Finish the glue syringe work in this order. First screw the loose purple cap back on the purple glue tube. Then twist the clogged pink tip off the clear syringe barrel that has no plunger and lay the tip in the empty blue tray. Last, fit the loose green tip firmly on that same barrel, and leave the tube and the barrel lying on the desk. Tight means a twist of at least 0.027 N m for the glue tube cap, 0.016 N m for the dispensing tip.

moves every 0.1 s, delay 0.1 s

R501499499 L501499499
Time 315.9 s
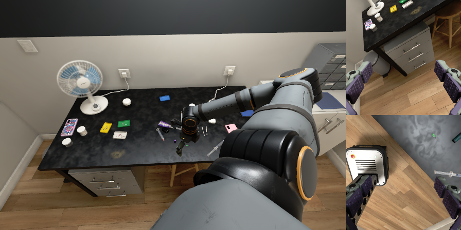C548 R520671347500600500567500574106e583567329 L374670242508547588589536472106e433612151

R501499501
R500497508502500501500
R499495520504500501500e500502499
R497492535507500502500e501508497
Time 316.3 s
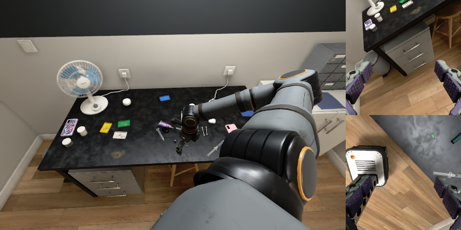C548 R519671350500600502567499574106e583567329 L374670242508548588589536472106e433612151

R496489550510500503500e504518492
R497486562512500504500e502521493
R499482571513501504500
R501479576514501504500
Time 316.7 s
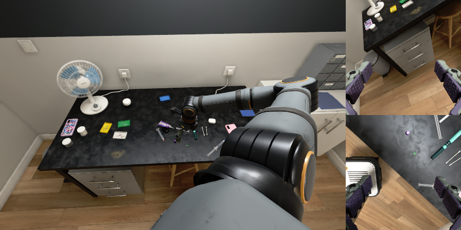C548 R518666370496599514567493574106e584574327 L374670242508548588589536472106e433612151

R502478578514502503500
R503478575513501503500
R502481569510501503500
R500484561508500503500
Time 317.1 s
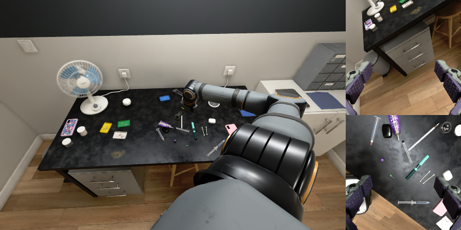C548 R519659397492596528569485571106e579587325 L374670242508548588589536472106e433612151

R495488552505499504500
R487492542502498504500
R479496533500496504500
R470498523498493504500
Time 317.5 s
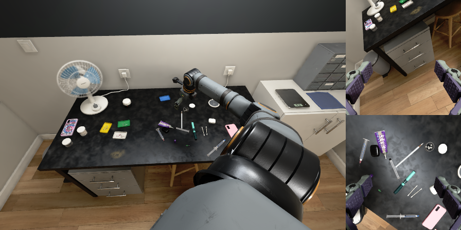C548 R516656413487595530568487572106e570596327 L374670242508548588589536472106e433612151

R463498515497491505500
R459497509496490505500
R457495504497490504500
R459494500497490504500
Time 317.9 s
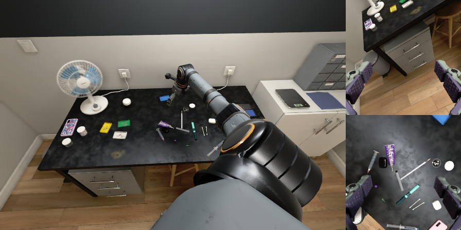C548 R501656419477595522559496581106e548601332 L375670242508548588589536472106e433612150

R465494498498490503500
R473494498498492503500
R482495498499495502500
R491496498
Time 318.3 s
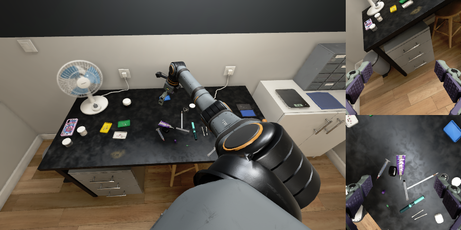C548 R490654418472595517551500586106e539600334 L375670242508548588589536472106e433612150

R497498498500499500500
hold
hold
hold
hold
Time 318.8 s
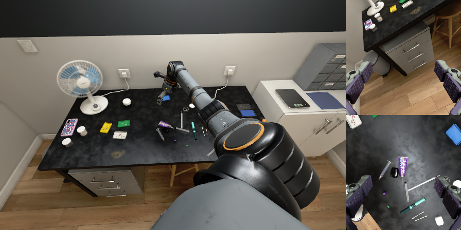C548 R489654418472595516550500587106e538600334 L375670242508548588589536472106e433612150

hold
R501498498
R502497498
hold
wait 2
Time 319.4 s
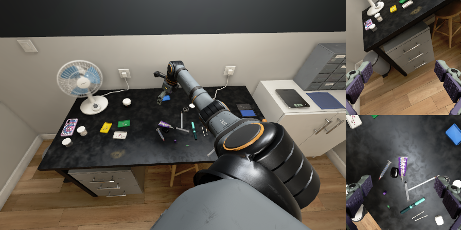C548 R490653418472595516550500587106e538600334 L375670242508548588589536472106e433612150

hold
R500501499 L500501499
R500505499e498506500 L500505499e500508502
R501512499e498512500 L501512499e500514501
R501518499e499520501 L501518499e500521501
